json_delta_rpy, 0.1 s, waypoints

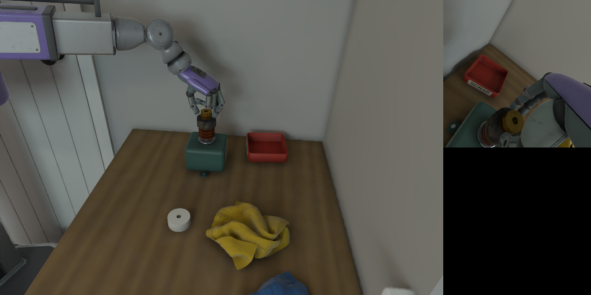R 575 435 934, -1 1 -100, 96 26 -1, 35, tips 15 22 122, 24 73 123, 6 73 123, -9 32 78, -18 32 69. Camera 938 -260 1353, -34 75 -57, 91 42 1

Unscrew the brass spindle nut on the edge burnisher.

{"arm": {"position": {"x": 0.9, "y": 0.4, "z": 0.1}, "rotation": {"roll": -0.9, "pitch": -0.6, "yaw": -27.5}, "grip": 0.39, "thumb": {"thumb_x": -0.1, "thumb_y": 0.1, "thumb_z": 0.0}, "index": {"index_x": 0.9, "index_y": -0.2, "index_z": 0.0}, "middle": {"middle_x": 0.1, "middle_y": -0.4, "middle_z": -0.1}, "ring": {"ring_x": 0.0, "ring_y": 0.0, "ring_z": -0.3}, "little": {"little_x": 0.3, "little_y": 0.1, "little_z": 0.3}}}
